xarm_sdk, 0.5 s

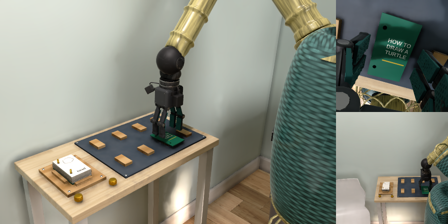R 541 -45 48, 1 0 -100, -30 -95 -1, 70. Camera 119 872 551, 38 -83 -40, -90 -43 3
arm.set_servo_cartesian([541.2, -45.4, 48.2, -179.7, -0.4, -17.4])
arm.set_gripper_position(533)

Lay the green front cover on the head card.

arm.set_servo_cartesian([541.6, -45.5, 24.0, -179.7, -0.5, -17.3])
